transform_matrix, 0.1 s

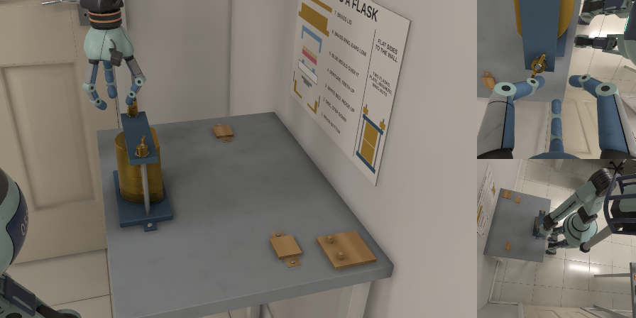R 260 165 174, 0 0 -100, -91 40 -1, 46, tips 0 -30 146, 27 16 147, -27 15 146. Base. Camera 245 -788 605, 24 82 -53, 96 -27 3
matrix: -0.404 -0.915 0.004 0.260 -0.915 0.404 -0.005 0.165 0.003 -0.005 -1.000 0.174; gripper: 0.046; thumb: 0.000 -0.030 0.146; index: 0.027 0.016 0.147; middle: -0.027 0.015 0.146
base: 0.000 0.000 0.000

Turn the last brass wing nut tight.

matrix: -0.377 -0.926 0.004 0.281 -0.926 0.377 -0.005 0.153 0.003 -0.006 -1.000 0.174; thumb: 0.000 -0.030 0.147; index: 0.028 0.016 0.146
